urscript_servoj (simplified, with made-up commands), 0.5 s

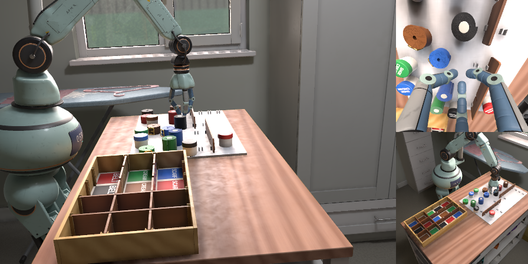R joints -14 37 104 -2 36 34, 478 120 106, -1 -1 -100, 95 -32 -1, 19, tips 0 -18 147, 15 9 147, -15 9 146. Torso joints 314. Base. Camera 442 -1333 475, 6 95 -30, 100 -8 -4
servoj([-0.2434, 0.6411, 1.8087, -0.0395, 0.6211, 0.6018])
rq_move(220)
set_thumb([0.000, -0.018, 0.147])
set_index([0.015, 0.009, 0.147])
set_middle([-0.015, 0.009, 0.146])
set_torso([0.314])
set_base([0.000, 0.000, 0.0000])

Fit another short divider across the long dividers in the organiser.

servoj([-0.4431, 0.7761, 1.5241, -0.0582, 0.7717, 0.5549])
set_middle([-0.015, 0.008, 0.146])
